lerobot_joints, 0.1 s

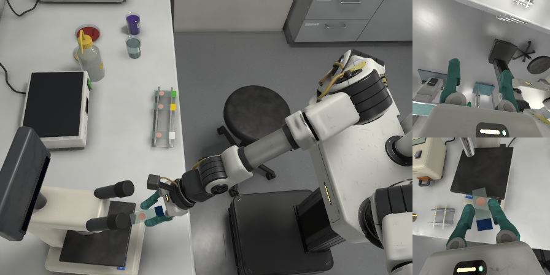R joints -57 50 -35 86 44 5 -11, 608 104 188, 74 17 -66, 22 -98 0, 25. L joints 8 41 -77 60 -139 -105 112, 369 505 431, 0 0 -100, 0 -100 0, 72. Torso joints 771. Camera 579 327 947, -14 -47 -87, -99 11 10
{"right_j1.pos": -56.7, "right_j2.pos": 49.9, "right_j3.pos": -35.5, "right_j4.pos": 86.3, "right_j5.pos": 43.9, "right_j6.pos": 5.5, "right_j7.pos": -11.4, "right_grip.pos": 34, "left_j1.pos": 7.8, "left_j2.pos": 40.6, "left_j3.pos": -76.8, "left_j4.pos": 59.7, "left_j5.pos": -139.1, "left_j6.pos": -104.7, "left_j7.pos": 111.8, "left_grip.pos": 100, "t1.pos": 771.1}

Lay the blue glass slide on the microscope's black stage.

{"right_j1.pos": -55.6, "right_j2.pos": 52.4, "right_j3.pos": -36.0, "right_j4.pos": 82.4, "right_j5.pos": 44.1, "right_j6.pos": 7.3, "right_j7.pos": -10.5, "right_grip.pos": 28, "left_j1.pos": 7.9, "left_j2.pos": 40.6, "left_j3.pos": -76.7, "left_j4.pos": 59.6, "left_j5.pos": -139.0, "left_j6.pos": -104.8, "left_j7.pos": 111.9, "left_grip.pos": 100, "t1.pos": 771.1}
